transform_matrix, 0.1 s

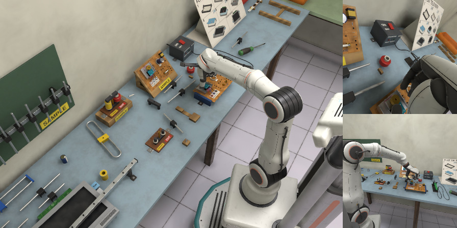R 430 -428 79, 0 0 -100, 11 -99 0, 23, tips 24 35 155, 24 98 157, 9 62 105, -14 57 94, -30 55 84. Base. Camera 248 737 1257, 18 -60 -78, -96 -29 1
matrix: 0.994 0.112 -0.004 0.430 0.112 -0.994 0.002 -0.428 -0.003 -0.003 -1.000 0.079; gripper: 0.023; thumb: 0.024 0.035 0.155; index: 0.024 0.098 0.157; middle: 0.009 0.062 0.105; ring: -0.014 0.057 0.094; little: -0.030 0.055 0.084
base: 0.000 0.000 0.000

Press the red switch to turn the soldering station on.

matrix: 0.996 0.066 0.055 0.446 0.067 -0.998 -0.008 -0.448 0.054 0.012 -0.998 0.103; middle: 0.008 0.062 0.105; little: -0.030 0.056 0.084
